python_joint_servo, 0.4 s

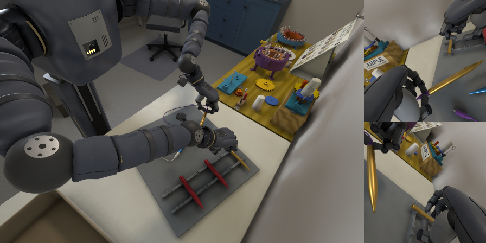R joints 82 28 -106 86 48 -22 29, 629 -4 62, 31 10 -95, 52 81 25, 7, tips 17 31 106, 18 63 107, 6 44 74, -10 40 66, -21 39 60. L joints 78 47 -104 122 24 -68 102, 509 136 58, 11 -14 -98, -99 -10 -10, 0, tips 17 -37 104, 19 -54 107, 6 -45 62, -10 -43 56, -22 -42 50. Torso joints 681. Base. Camera 607 -390 603, -24 60 -76, 89 44 7
right.servo_j([1.423, 0.482, -1.848, 1.505, 0.838, -0.379, 0.498])
right.gripper.move(0.007)
right.move_thumb(0.017, 0.031, 0.106)
right.move_index(0.018, 0.063, 0.107)
right.move_middle(0.006, 0.044, 0.074)
right.move_ring(-0.010, 0.040, 0.066)
right.move_little(-0.021, 0.039, 0.060)
left.servo_j([1.353, 0.827, -1.822, 2.121, 0.423, -1.184, 1.772])
left.gripper.move(0.000)
left.move_thumb(0.017, -0.037, 0.104)
left.move_index(0.019, -0.054, 0.107)
left.move_middle(0.006, -0.045, 0.062)
left.move_ring(-0.010, -0.043, 0.056)
left.move_little(-0.022, -0.042, 0.050)
torso.move(0.681)
base.move(0.000, 0.000, 0.000)

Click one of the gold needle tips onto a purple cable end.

right.servo_j([1.525, 0.367, -2.016, 1.264, 1.547, -0.246, -0.098])
right.move_thumb(0.017, 0.032, 0.106)
right.move_ring(-0.010, 0.040, 0.065)
left.servo_j([1.367, 0.774, -1.846, 1.985, 0.524, -1.080, 1.649])
left.move_thumb(0.021, -0.057, 0.091)
left.move_index(0.023, -0.035, 0.092)
